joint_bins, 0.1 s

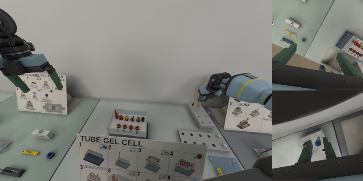R joints 103 62 -95 62 -92 70 -158, 563 -580 942, 19 -8 -98, -36 -93 1, 30. L joints 129 47 -87 87 -76 109 -137, 504 298 1201, 0 0 -100, 0 -100 0, 110. Torso joints 471. Base. Camera 155 -15 1405, 79 -13 -60, -17 -99 0

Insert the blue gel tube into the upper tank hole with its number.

128 128 128 128 128 128 128 0 128 128 128 128 128 128 128 255 128 128 128 128
